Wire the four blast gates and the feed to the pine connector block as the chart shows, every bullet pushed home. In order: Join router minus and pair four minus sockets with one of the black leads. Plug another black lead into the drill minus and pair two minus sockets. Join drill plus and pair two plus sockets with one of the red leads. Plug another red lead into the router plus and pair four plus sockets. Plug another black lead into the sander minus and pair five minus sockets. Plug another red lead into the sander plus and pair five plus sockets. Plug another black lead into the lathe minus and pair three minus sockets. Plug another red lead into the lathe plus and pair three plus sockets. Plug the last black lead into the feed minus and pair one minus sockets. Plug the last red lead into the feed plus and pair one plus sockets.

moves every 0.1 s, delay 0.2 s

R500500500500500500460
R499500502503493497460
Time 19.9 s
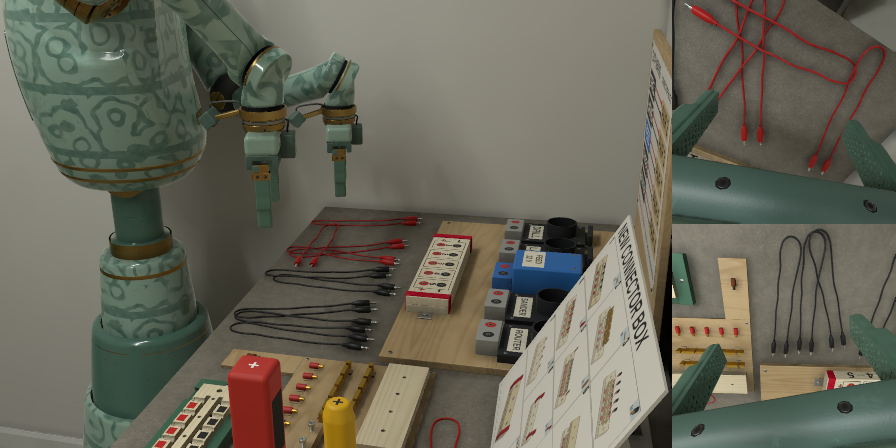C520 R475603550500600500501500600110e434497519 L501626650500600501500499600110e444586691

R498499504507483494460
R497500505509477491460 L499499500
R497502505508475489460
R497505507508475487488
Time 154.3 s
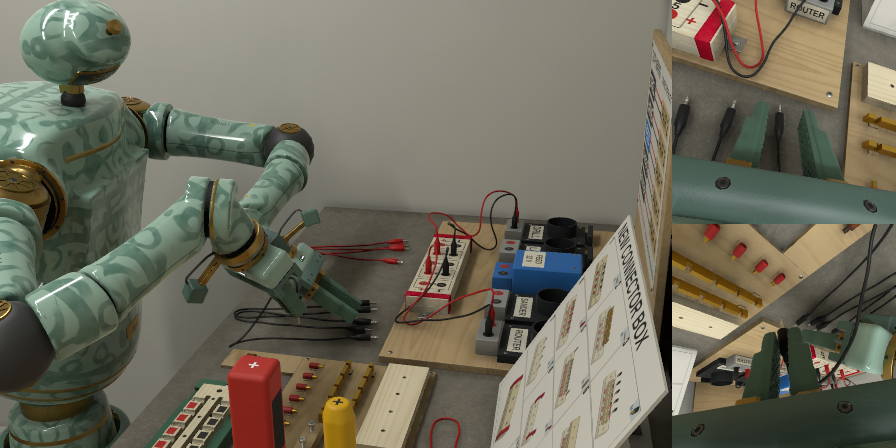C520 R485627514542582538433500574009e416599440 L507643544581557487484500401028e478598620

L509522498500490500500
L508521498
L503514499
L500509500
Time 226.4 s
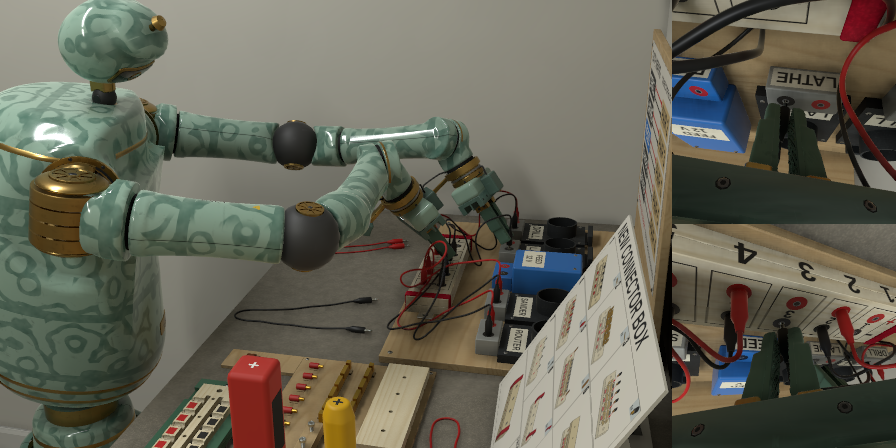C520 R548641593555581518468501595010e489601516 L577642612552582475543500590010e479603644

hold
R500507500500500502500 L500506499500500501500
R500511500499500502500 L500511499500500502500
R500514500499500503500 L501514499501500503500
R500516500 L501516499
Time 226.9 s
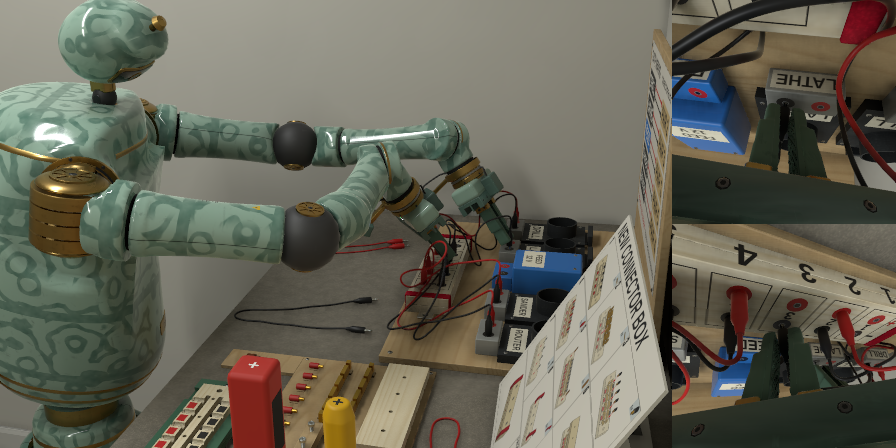C520 R548641593555582518468500595010e489602517 L577642612552582475543500590010e479602643

hold
hold
R500505500499500502500 L500504500500501501500
R499499500500500501500 L500498500499501500500
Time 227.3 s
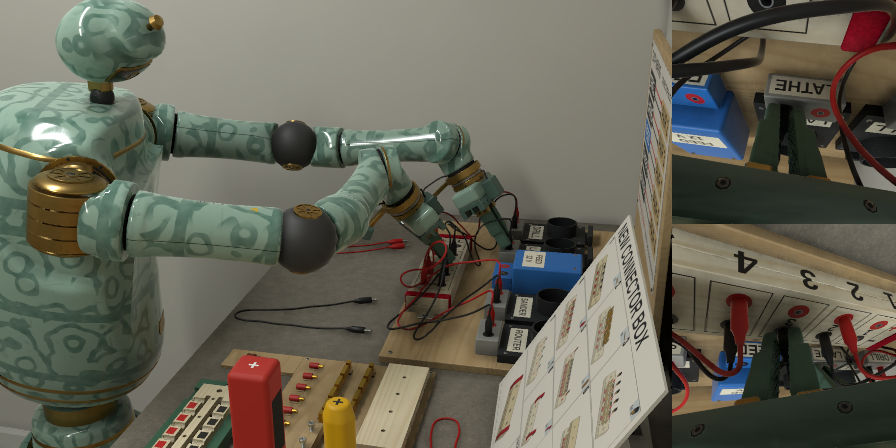C520 R548643593555582518468500595010e489602517 L577644612551583476543499590010e480602641

R499497500500500500500 L500497499499500499500
hold
hold
hold
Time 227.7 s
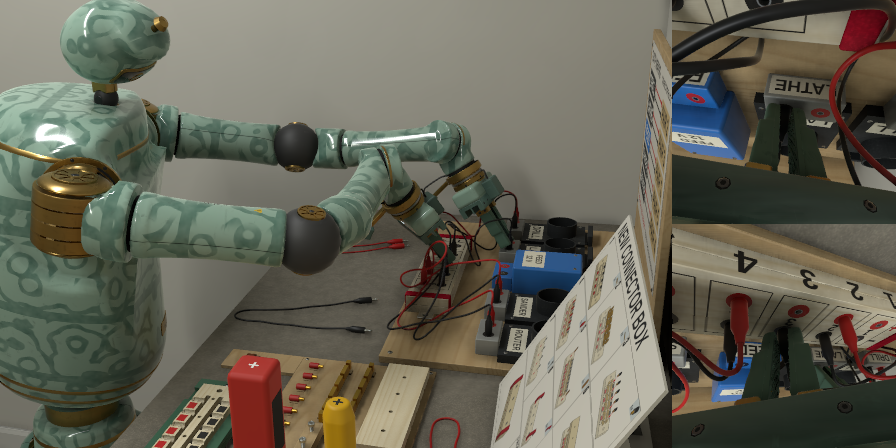C520 R548643593554582518468500595010e489602516 L577644612551582475543500590010e479603644

R499498500500500500510 L500498499500500499510
R499499500500499500506 L500498499500500499507
L500499499
R499499499 L499499500
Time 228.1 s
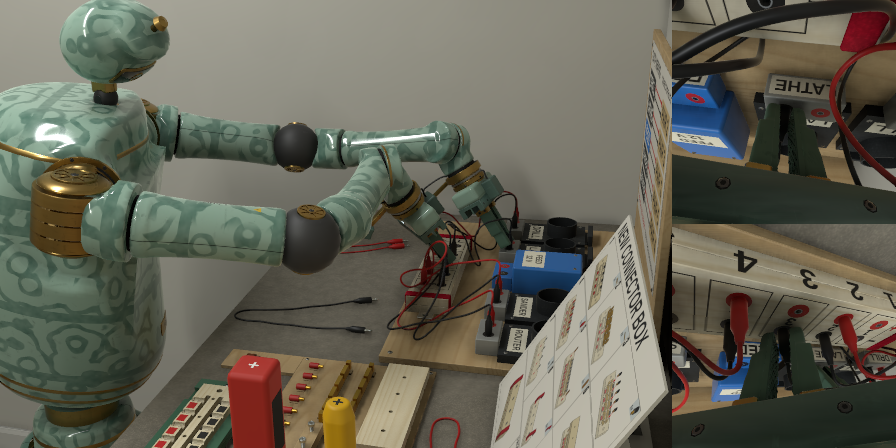C520 R548642593554582518468500595020e489602517 L578643612551582475543500590020e479603643

R494487497 L493487503
R488473495499499499512 L488473505500501500512
R487468496495494496500 L487468506505507497500e495492524
R490470498489487494500e502478497 L490469505510514494500
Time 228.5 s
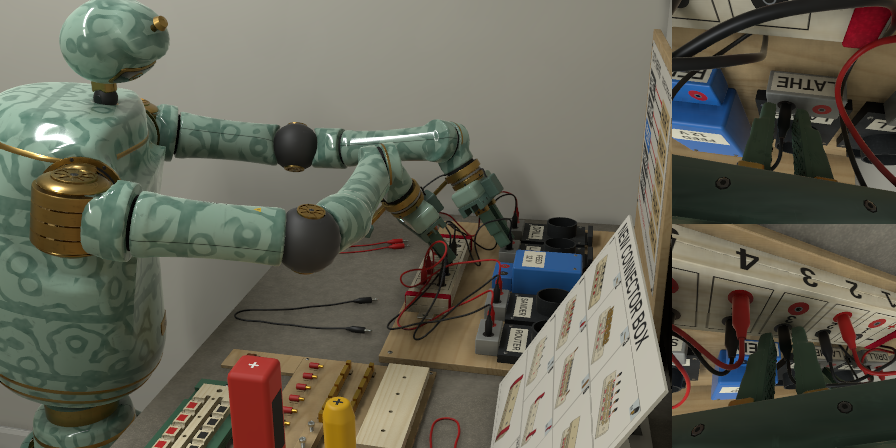C520 R546637592555582519466501594027e490599515 L575638613552582475544499590025e478603648

R493476500484481492500 L493474505515520491500
R495480502481478491500 L494478506518523490500
R495484504479476490500 L495483507520524489500
R496486506479476490500 L496485509521524489500
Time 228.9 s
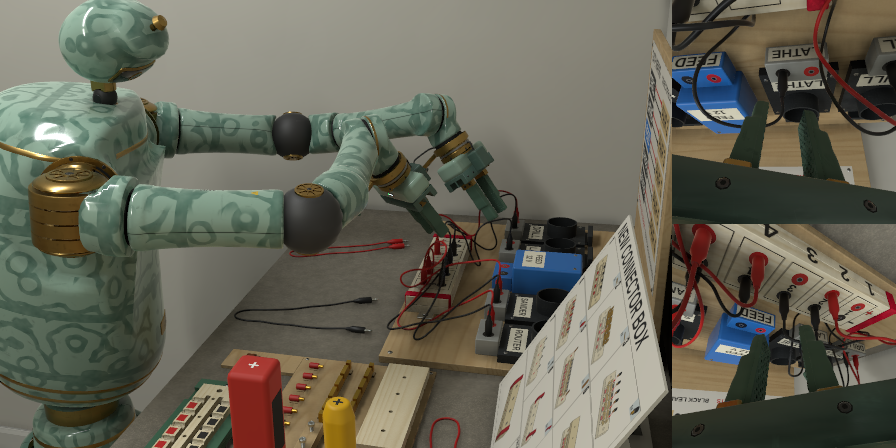C520 R543627592558580516449520583028e491592514 L572628615555580477561480577029e477600656

R496489507478476490500 L496488509521523490500
R496490507478477490500 L497489510521523490500
R496492507478477491500 L497491510522523490500
R495493508477478491500 L496493510522523491500
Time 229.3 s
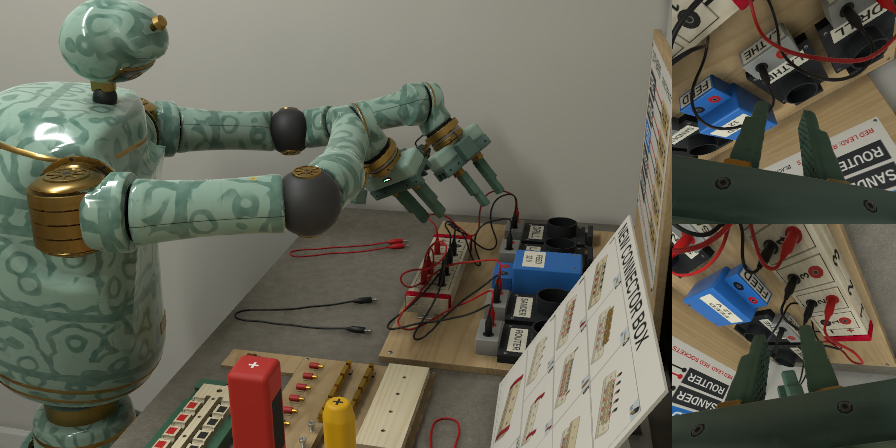C520 R541622594563576512429551549028e490587518 L571622619561577480576450541029e475599662

R496495508477478491500 L496495511523522491500
R496495509476478492500 L497496512523522491500
R496497509476479492500 L497496512523521491500
R496497509476479492500 L497497512524521492500
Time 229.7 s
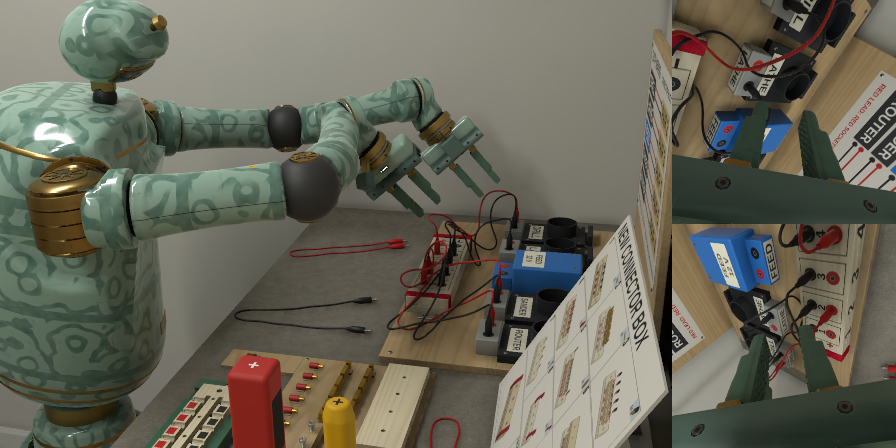C520 R540619598569572509427569503028e490584523 L570619624567573484573432495029e472599667

R496497509475479493500 L496498512525521492500
R495498509475480493500 L497499512525521492500
R496499510475480493500 L497499513525520493500
R496499510474480493500 L497499512525520493500
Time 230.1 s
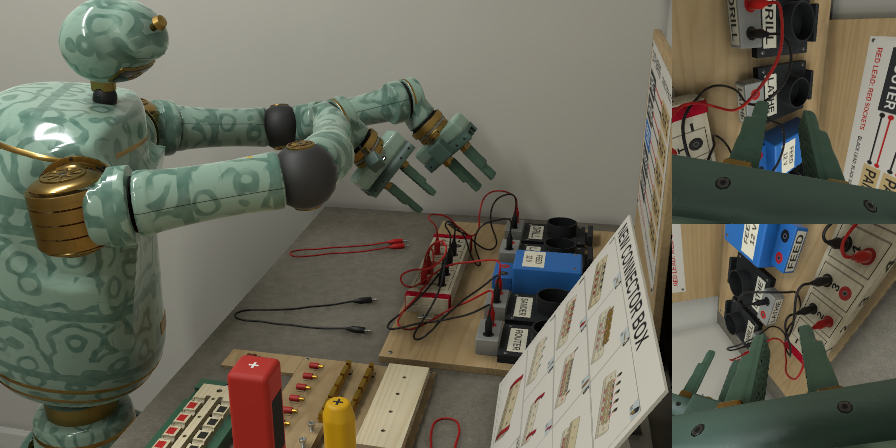C520 R538618602574568504443565451028e489581529 L569618630572568488552435445029e469600672

R496499510474481493500 L496500512526519493500
R496500509474481494500 L496501513526519493500
R496500509473481495500 L497500513527519494500
R496500509473482495500 L497500512527518494500
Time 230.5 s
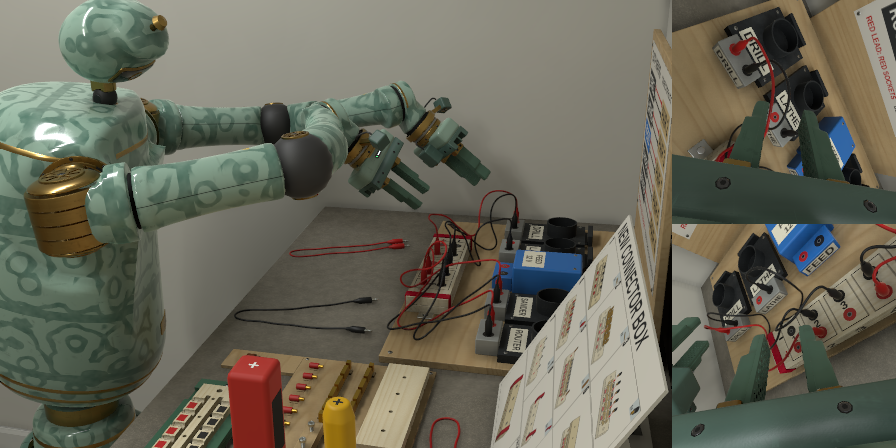C520 R537618606578563501464546419028e487580535 L568618635577564491528454416029e466600677

R496500509472483494500 L497499511527518494500
R495500509473484495500 L497500511526516495500e492495510
R497500505484490497500 L498499507516510497500
R499499501495496499500
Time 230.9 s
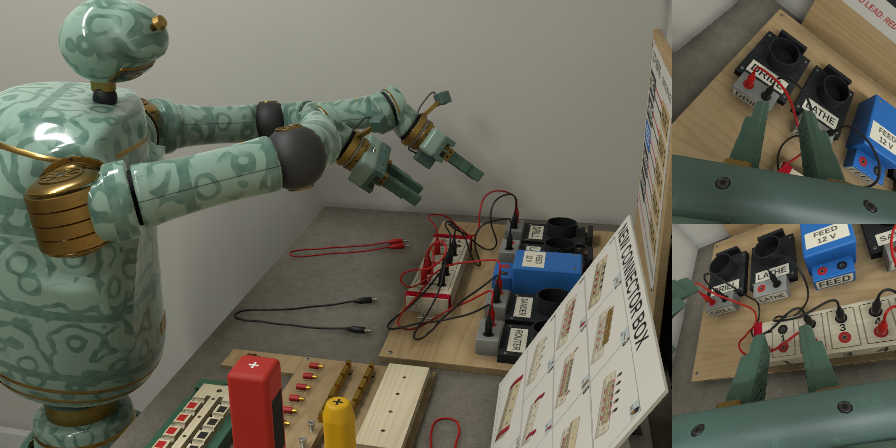C520 R536619611582558496492504400028e484579541 L567618641581558495498495400029e463599682

hold
L499499499500500500500
B500500501
B500500511
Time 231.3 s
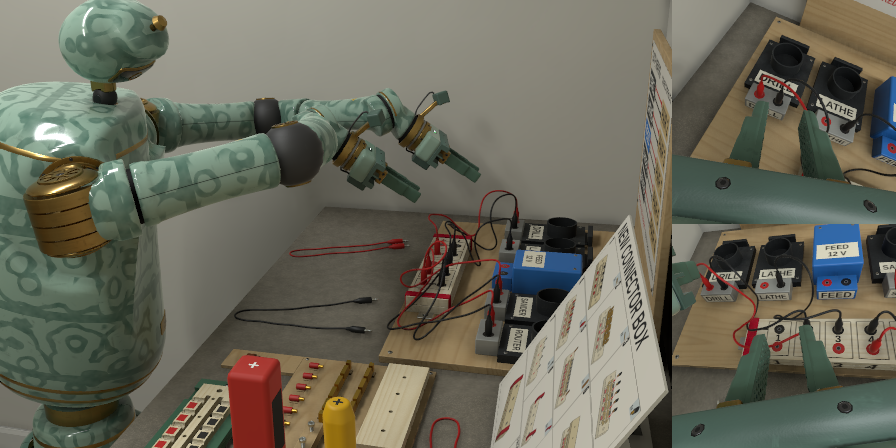C520 R536619611582557496496500400028e484579542 L567618641582558495494500400029e462598682

R499500500 B500500528
B500500544
B500501551
B500501548
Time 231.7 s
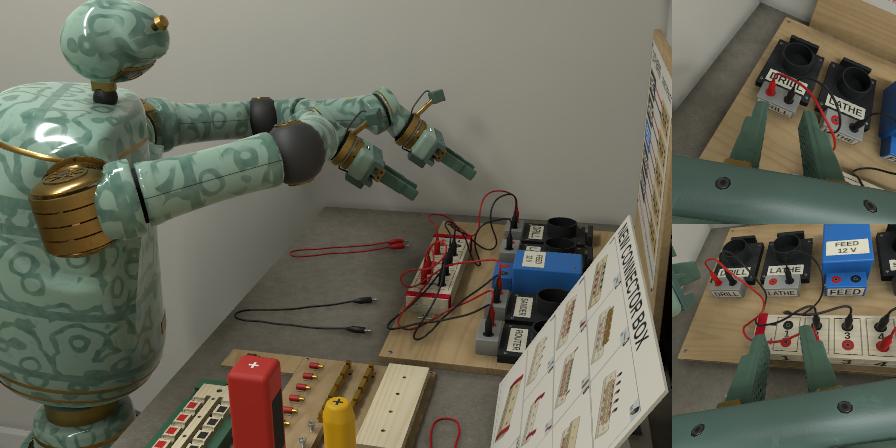C520 R533619619582557501501500400028e486579549 L563618651582558500500500400029e454598688

B500500536
R500499498 B500500518
hold
L500500499
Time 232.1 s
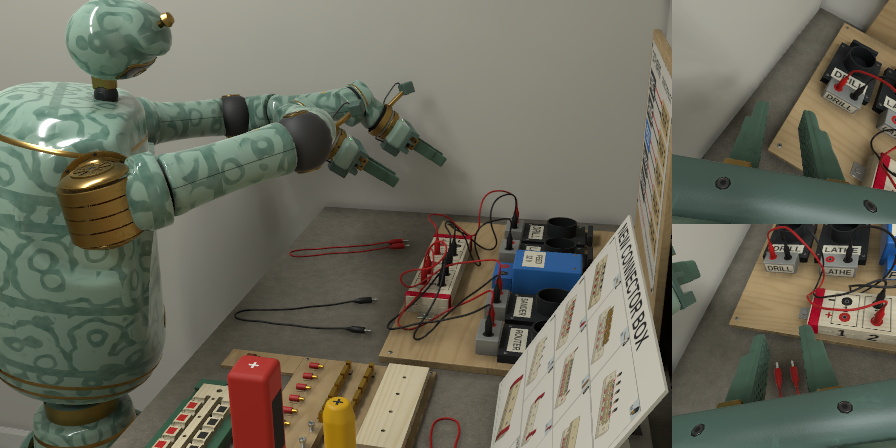C520 R526619638581557511514500401028e487579560 L551618673581557509512500401029e441598695

hold
hold
hold
hold
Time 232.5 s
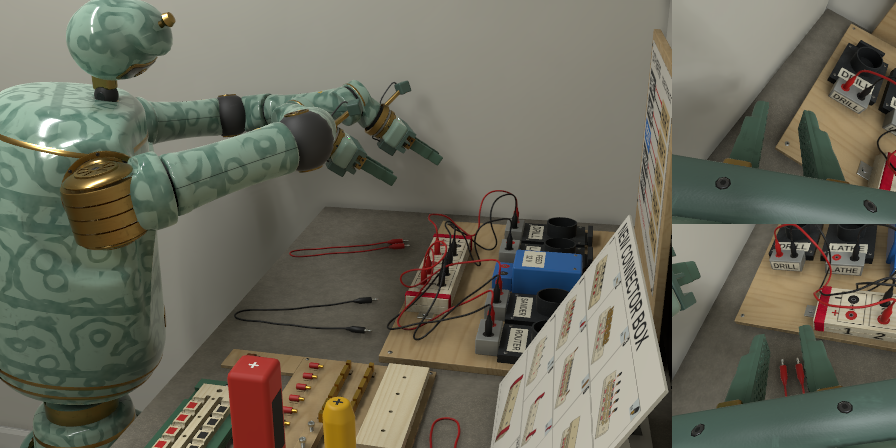C520 R526619638581557511514500401028e488579560 L551618673581558510512500401029e441598695

R501520498 L500508499
R503540496 L501516498
R503550496 L502521497
R502548498 L502520497500501500500
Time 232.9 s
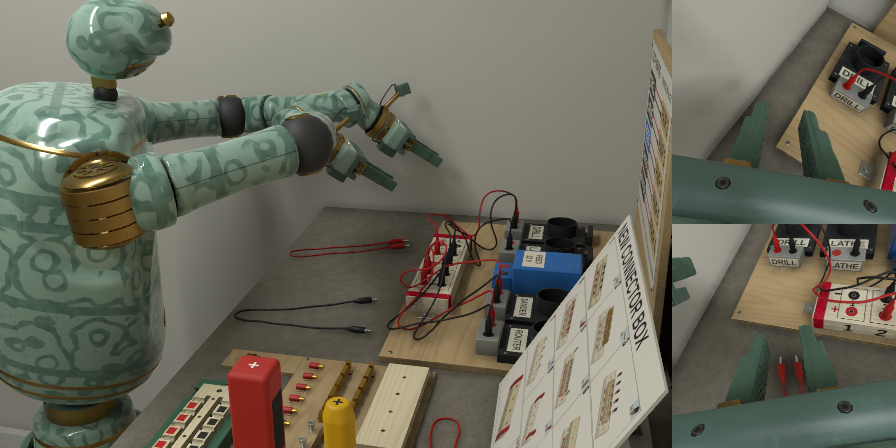C520 R527627637581557511514500401028e488583560 L552622672581558510512500401029e441600695

R499541499 L501518497
R498531499 L501515498
R499518499 L500509498
hold
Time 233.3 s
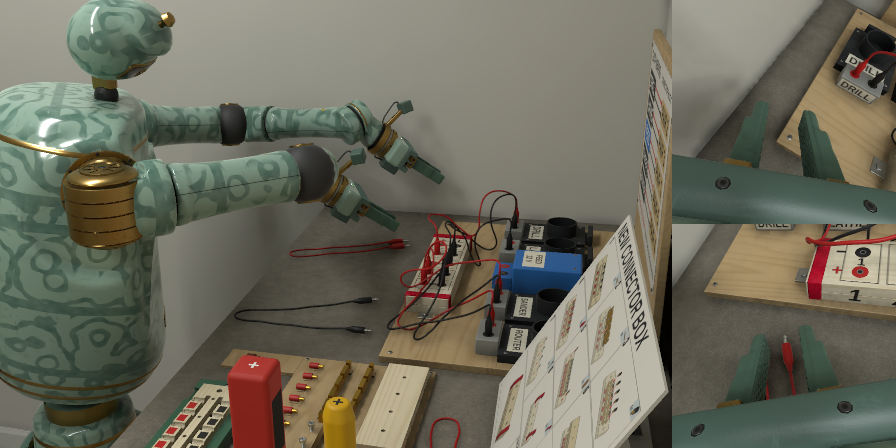C520 R527645636581557511513500401028e487594561 L553630672581558509511500401029e441604694

hold
hold
hold
hold
R503506502500499500492
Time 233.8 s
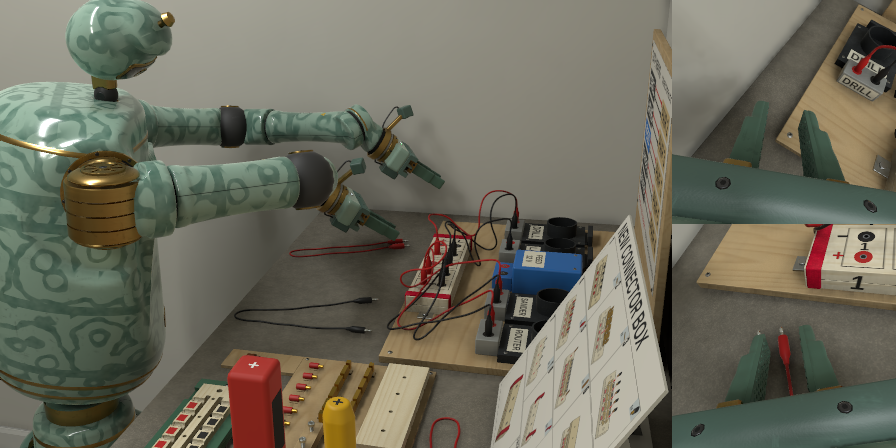C520 R527646636581557511513500401028e487595561 L553631671581558509511500401029e441604694

R505513503500498500500
R505514502
R503512501
R500509500
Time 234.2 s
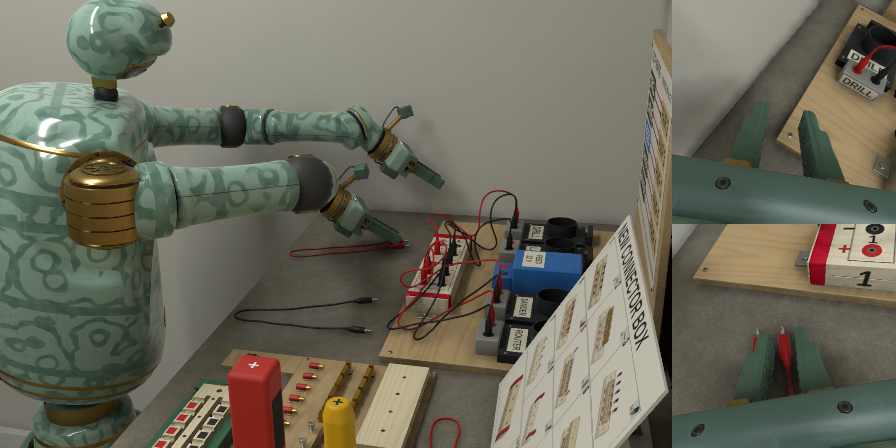C520 R529651637581557512515500401020e487597562 L553631671581558509511500401029e441604694

R499506500
R500504500
hold
hold
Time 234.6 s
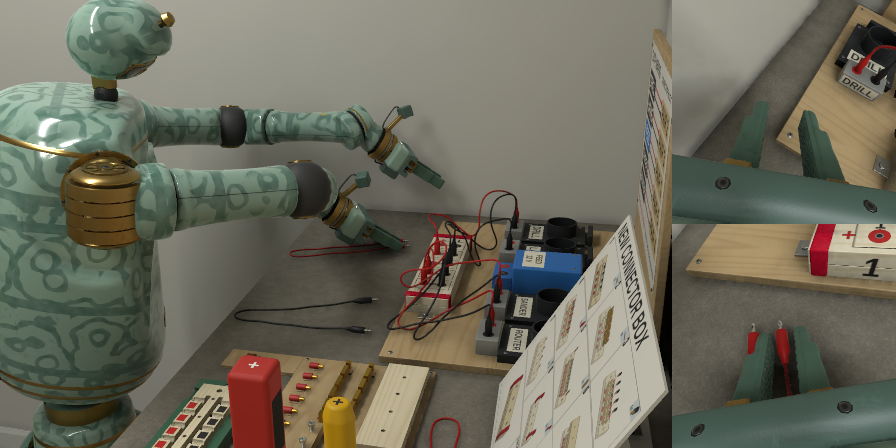C520 R529653637582557512515500401020e486599562 L552631671581558509511500401029e441604694

R500501500
R500500500499500501481
hold
R500500499500500500500
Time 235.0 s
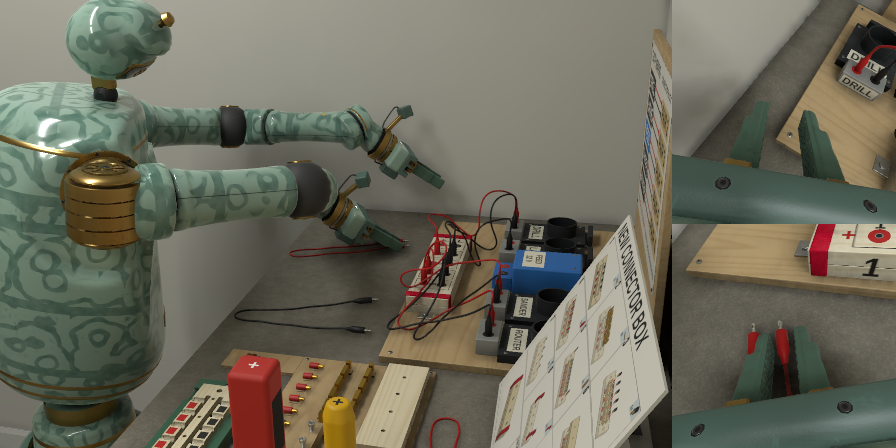C520 R529653637581557512515500401010e486599562 L553631671581558509511500401029e441604694

hold
R500498499
R500486499502501501500e503489498
R500473499507503503500e507482494
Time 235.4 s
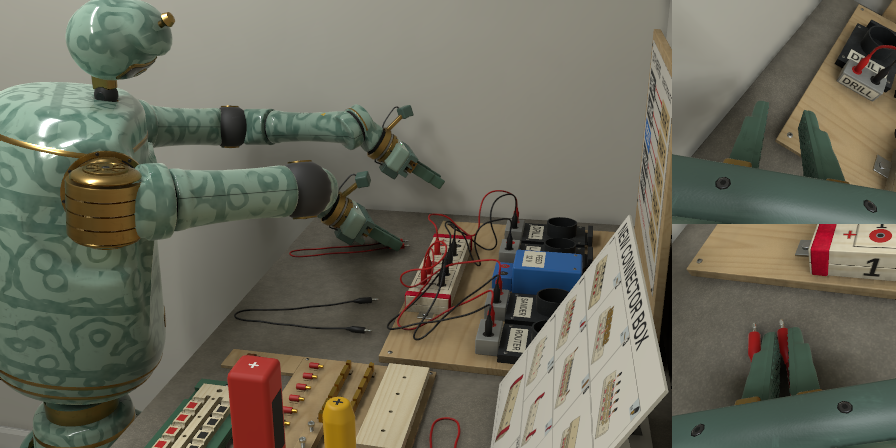C520 R529653637581557513515500401009e486599562 L553631671581558509511500401029e441604694

R498469497515508507500
R498473495522513510500
R498478493524515512500
R497480491524515512500
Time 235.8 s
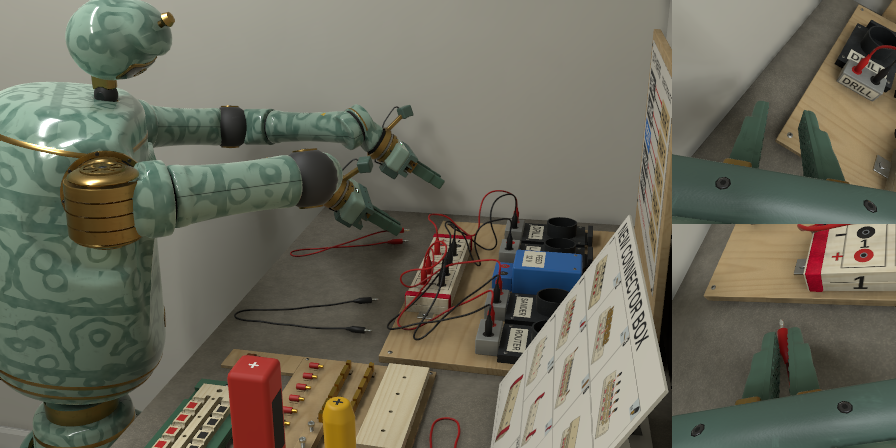C520 R529642636578560516504521402009e490593557 L553631671581558509511500401029e441604694

R496482489524515513500
R495484488524516514500 L499500498
R495485487523517514500e510497479 L495502494500498500500
R495487486522517514500e509497479 L489504489500497500500
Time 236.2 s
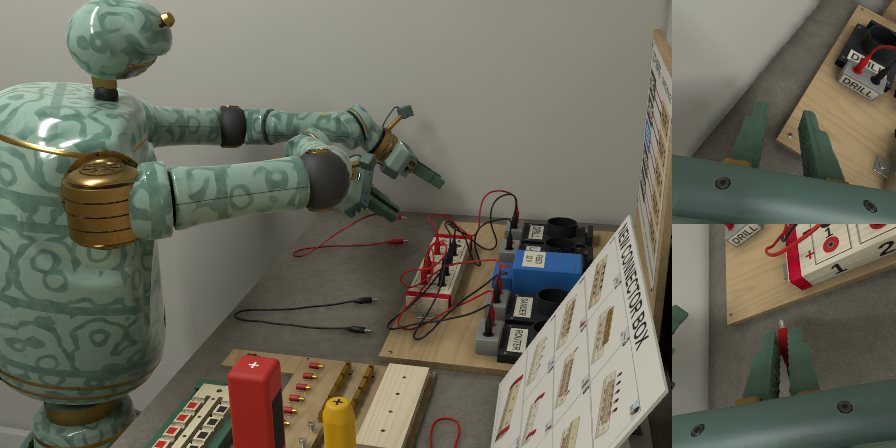C520 R527634632571567523476553419009e495591548 L553631671581558509511500401029e441604694

R495487485522517515500 L485504485500496500500
R495488484521518516500 L484505483500496500500
R495489484520518516500 L484506482500495500500
R494490484519518516500 L484505483500495500500
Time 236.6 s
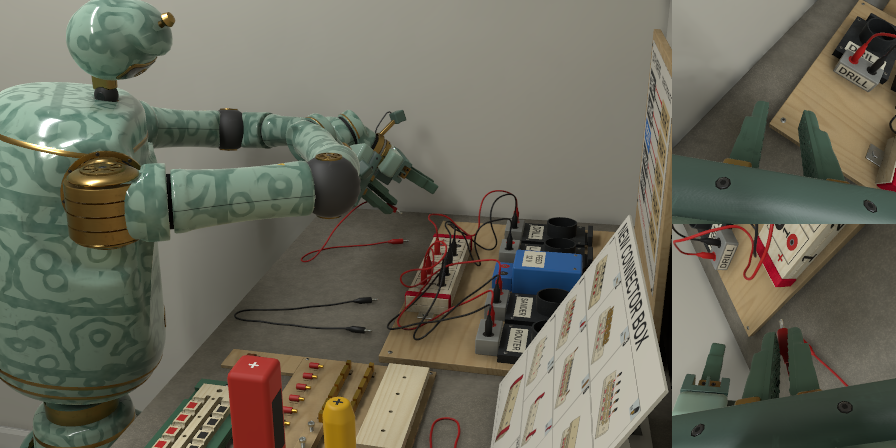C520 R525629626563572529446568450009e498591538 L547633666581558513516500401029e440606694

R494490484519519517500 L484506482500496500500
R494490483519519517500 L484506482500496501500
R494490483518520517500 L484506482500495501500
R494491483517520518500 L484506482500495500500
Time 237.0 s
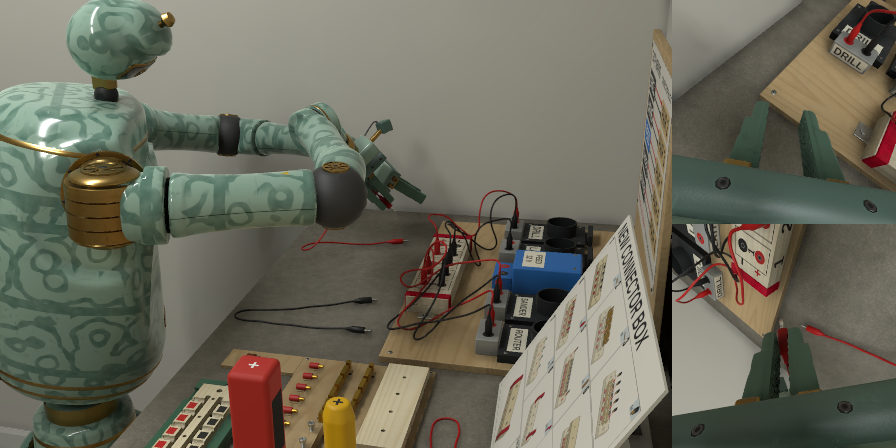C520 R522624619555576535422562489009e500592529 L540636659580558519523500403029e440609693

R494491483516519518500 L484507483500496500500
R494490483515520519500 L484507483500496500500
R494490483515520519500 L485508483500496500500
R494489484514520519500 L486508484501496500500
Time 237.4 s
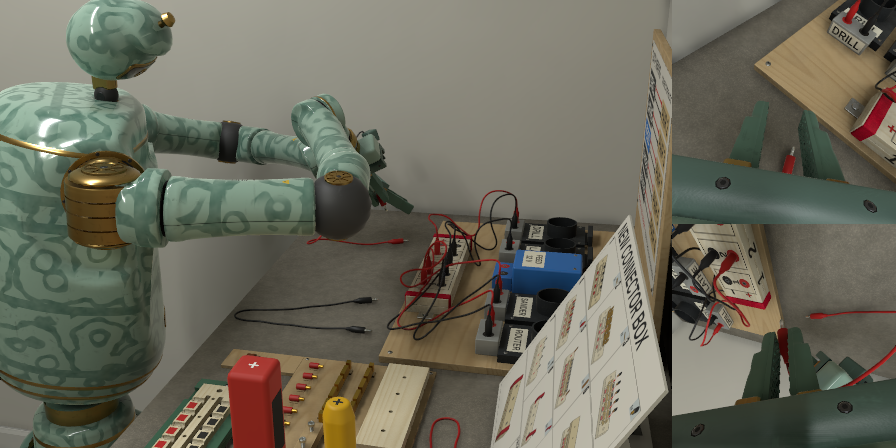C520 R519620612546579540412538527009e500592520 L533639651578558524529500404029e441613691

R494489484513521520500 L488508487501496500500
R495489486512519519500 L491507490500497500500
R497492491507512512500 L494504495
hold
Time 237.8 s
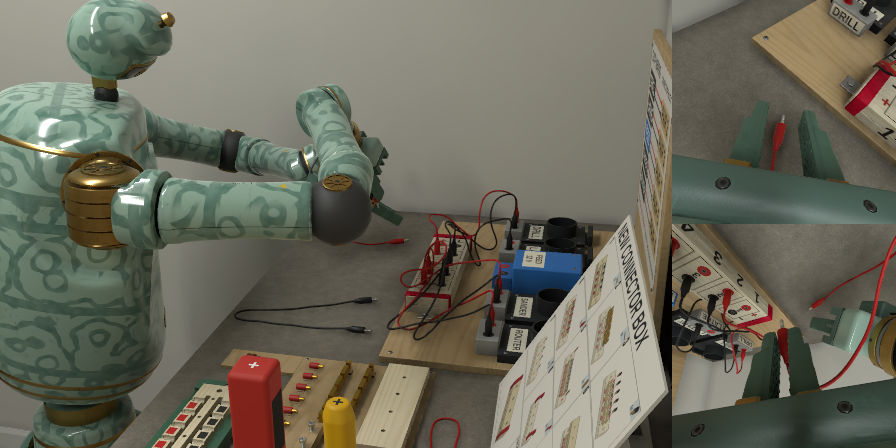C520 R516616605537582545419505558009e500590511 L528642646577557528534500406029e442617688

hold
hold
L500499499
hold
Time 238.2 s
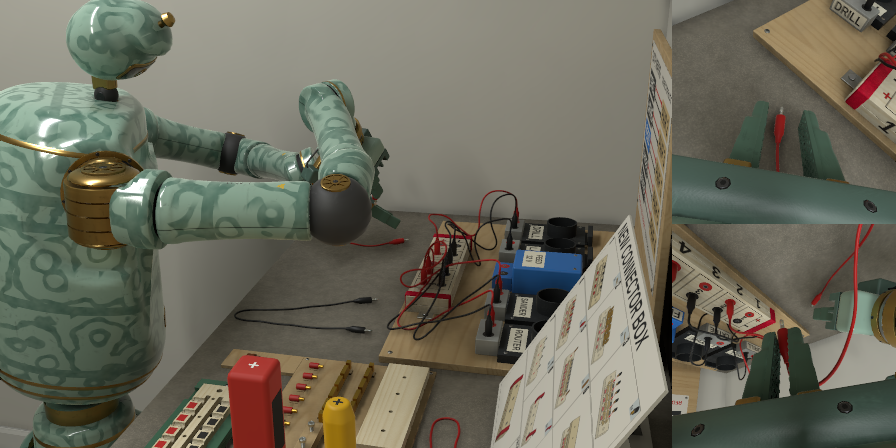C520 R516615605535582545421501561009e500590511 L527643646577557528535500406029e442617688

hold
hold
hold
hold
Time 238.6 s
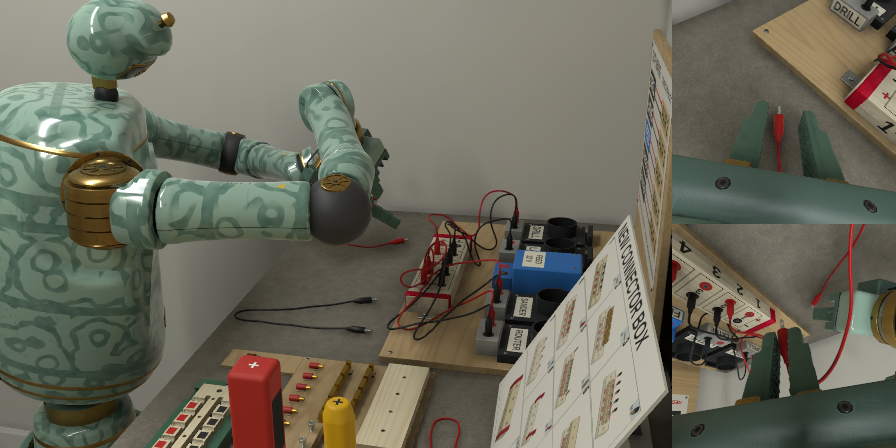C520 R516615605535582545421501561009e500590511 L527642645577557528535500406029e442617688

hold
hold
hold
hold
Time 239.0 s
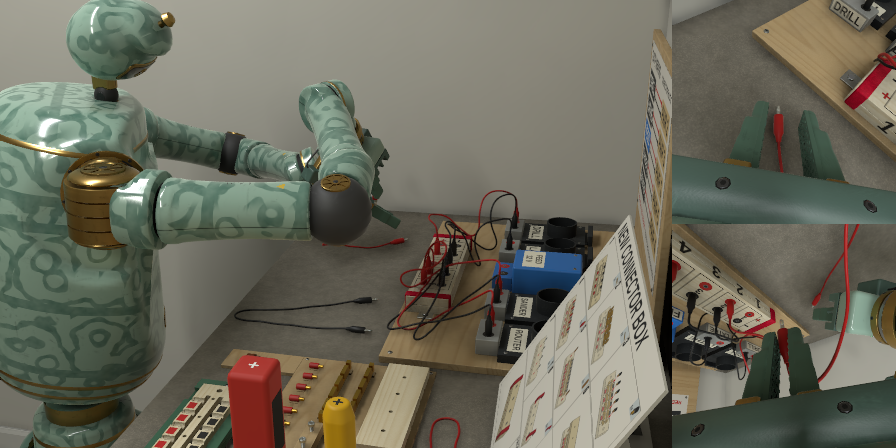C520 R516615605535582545421501561009e500590511 L527642645577557528535500406029e442617688

hold
hold
L504513501500492500492
L508525503500485500500
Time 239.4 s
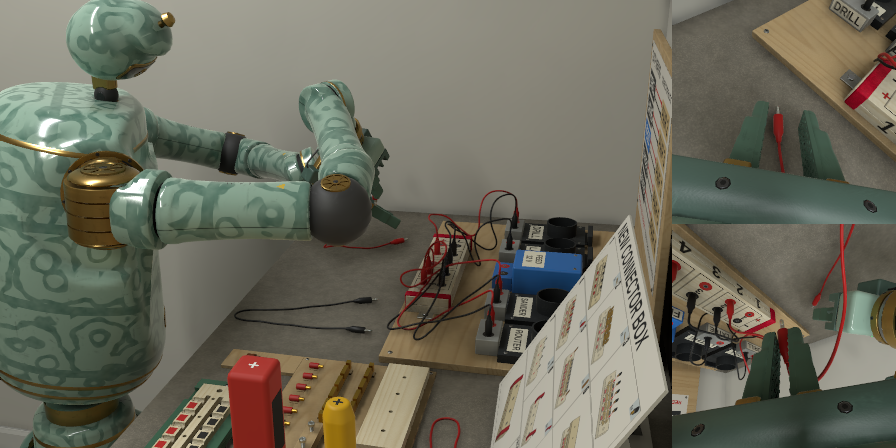C520 R516615605535582545421501561009e500590511 L527642645577557528535500406029e442617688

L508523502500488500500
R500500500501500500500 L504515501
L500509501
L499506500
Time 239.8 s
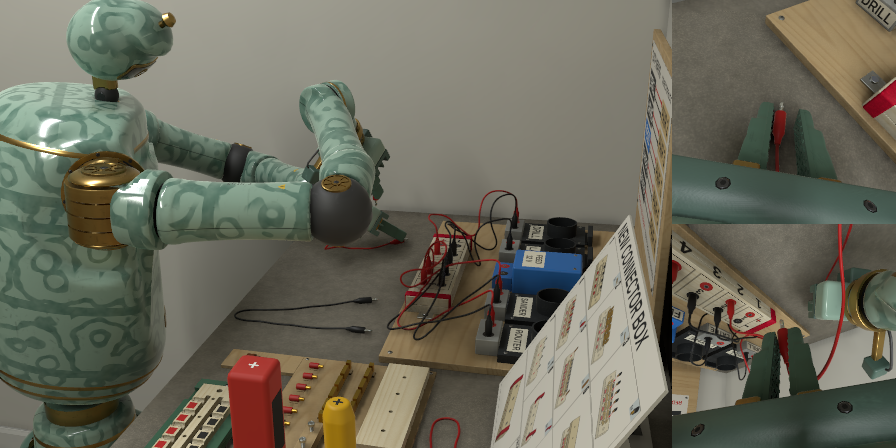C520 R516615605535582545421501561009e500590511 L530651646572558539548500412021e445622681

L499503500
hold
hold
R499499500
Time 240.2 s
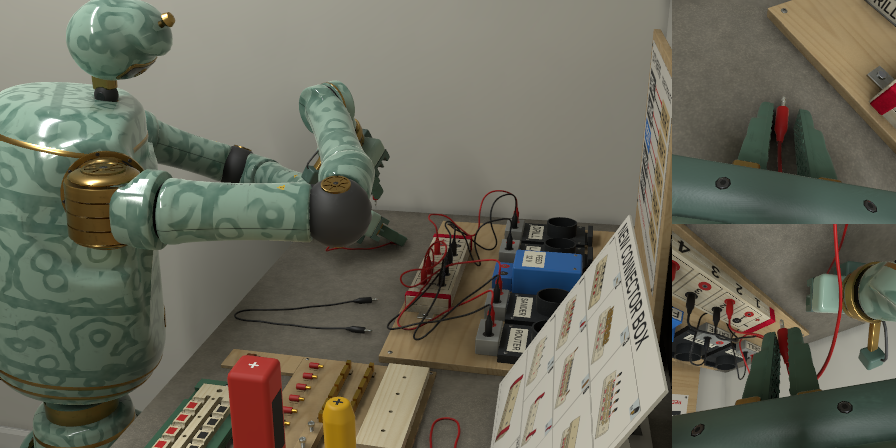C520 R516615605535582546421500561009e500590510 L530653646572557539548500412021e445623681

hold
hold
hold
hold
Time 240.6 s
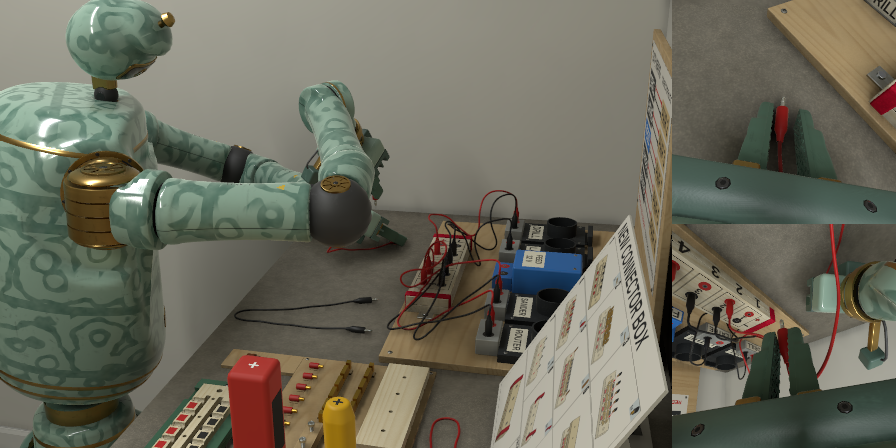C520 R516615605535582546421500561009e500590510 L530653646572557539548500412020e445623681

L499500500
L499499500500500500480
hold
hold
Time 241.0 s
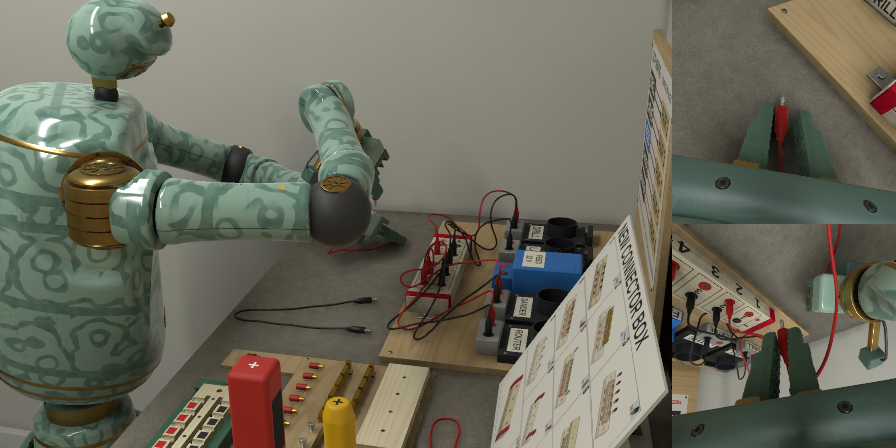C520 R516615605535582546421500561009e500590510 L530653646572557539548500412016e445623681

hold
R500500500 L500497500
R503500501500501500500 L500484500
R506501503500503500500 L500470500498499500500
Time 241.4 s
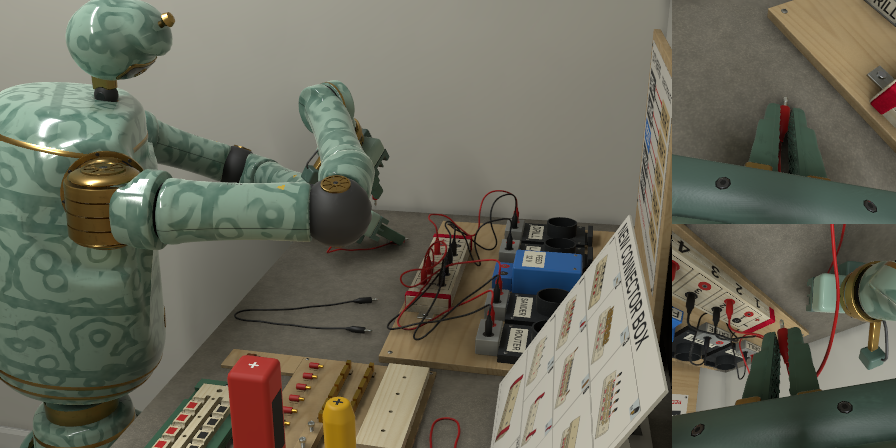C520 R516615605535582546421500561009e500590511 L530652646572557539548500412010e445623681

R508501504500503500500 L502460500489494497500
R509501505500503500500 L504456500479489493500e506487502
R509501504500503500500 L506459501474486492500
R508500504500503499500 L509465502473485493500
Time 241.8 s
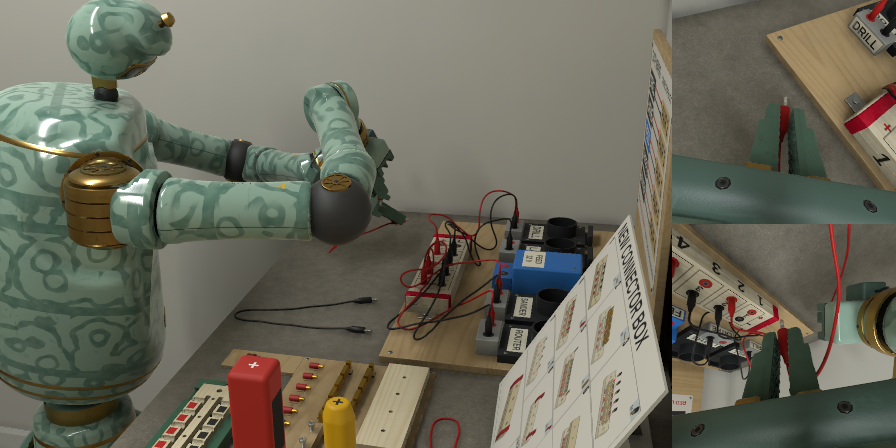C520 R520616606537582544423500564009e500590513 L531637646571560535555483418010e447619682

R508500504500503499500 L511472501473484493500
R508501504500503500500 L512477502474484493500
R509501504500503500500 L514481502474484494500
R508501505500502500500 L515484502474484495500
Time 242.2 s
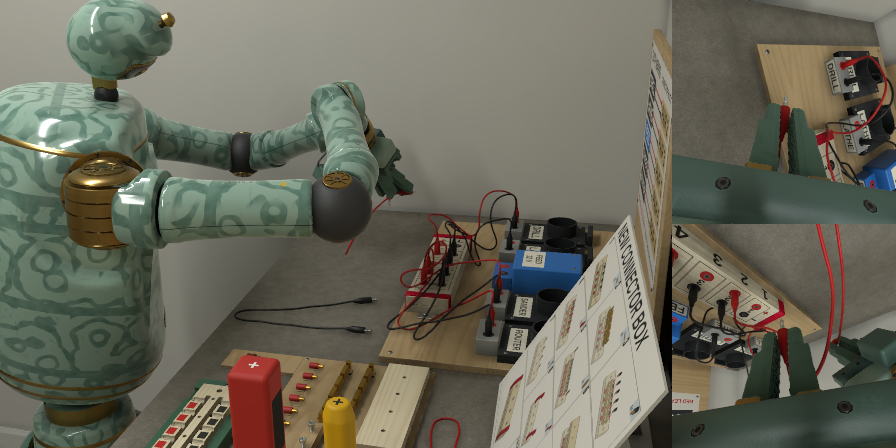C520 R524616608539582542426501567009e500590515 L535625647570567526568450446009e450616680

R508501505500502500500 L515487502473483496500
R508501504500503500500 L516490503473482497500
R508501504500503499500 L517492503474482498500
R508501504500503499500 L517493503474482498500
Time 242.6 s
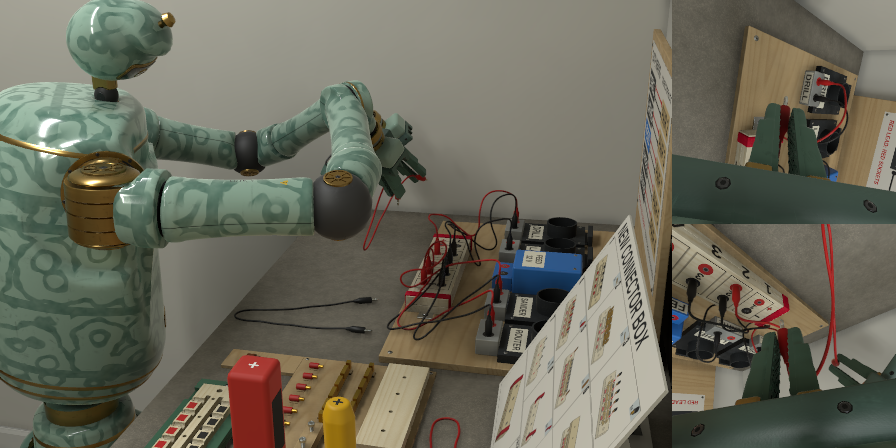C520 R527617610540582540428500570009e501590518 L542620648567572515574434488009e453614676

R508501504500503500500 L517495503474481499500
R509500504501503500500 L517496503475481500500
R509500504501502500500 L518497503476481501500
R508500504500502500500 L518498503476481502500
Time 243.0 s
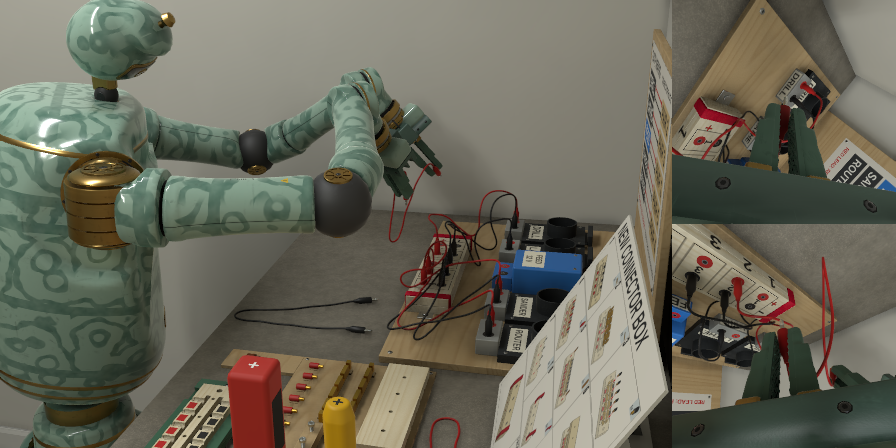C520 R532618612542582539432500573009e500591521 L551618649564577503570441540009e457612671

R508500505500503499500 L518499503475480502500
R508501504500503499500 L517500504476479503500
R507501504500503500500 L517500504476479504500
R506500503 L518501503477480505500
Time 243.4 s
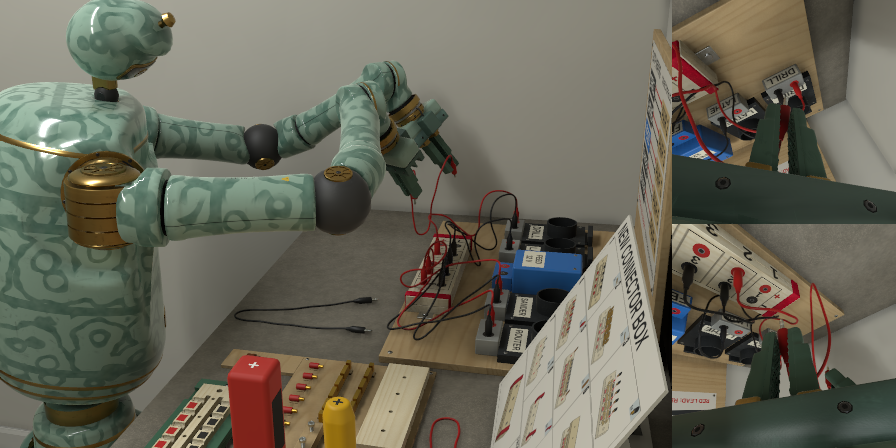C520 R535618613544582537434501575009e500591524 L558618650560580494558463573009e462607665

R505500503501502499500 L517501504477479506500
R504500502 L515499504479480505500
R502500501500501500500 L509498502487487503500
hold
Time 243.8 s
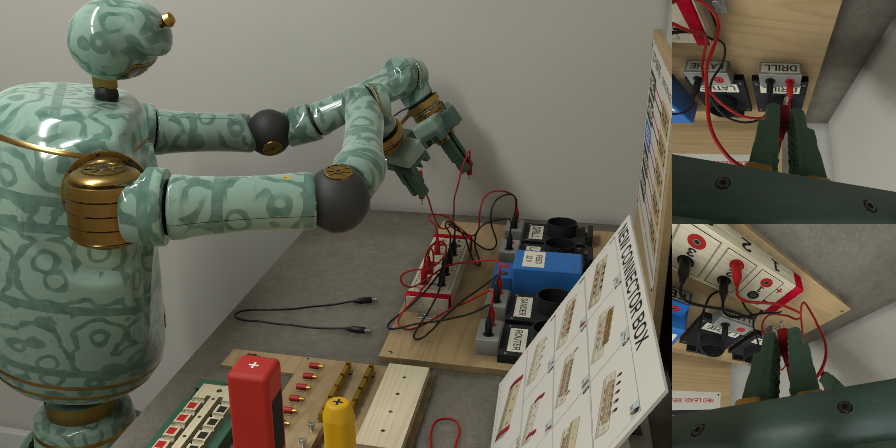C520 R538619614545582536437501577009e500591525 L566619651555582482532499595009e466596658

hold
hold
hold
hold
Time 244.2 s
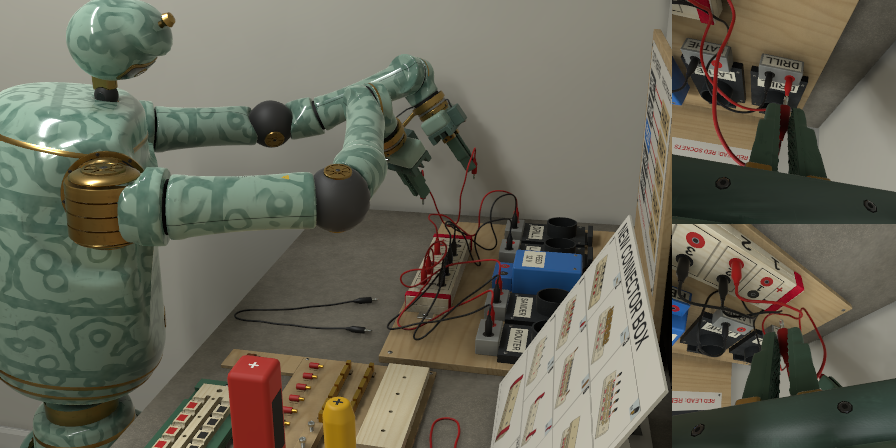C520 R538619614545582536437501578009e500591526 L566619651555582483530500595009e467594656

hold
L499499501
hold
hold
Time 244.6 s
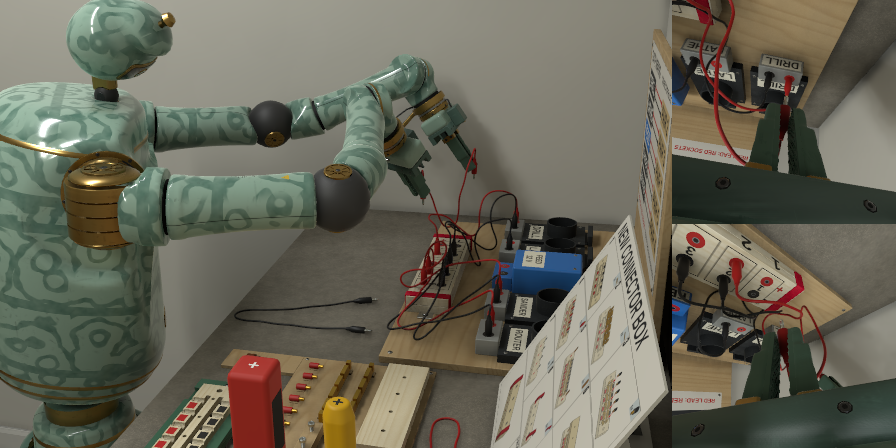C520 R538619614545582536437501578009e500591526 L566619651555582483531500595009e467594657

hold
hold
B500504494
B500514481
B501527464
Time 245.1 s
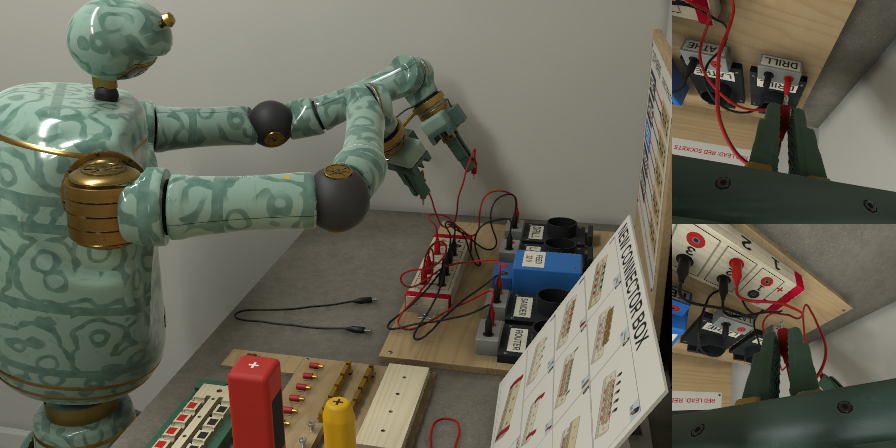C520 R538619614545582536437500578009e500591526 L566619651555582483531500595009e467594657

B502537449
B503544439
B503549433
B503549434
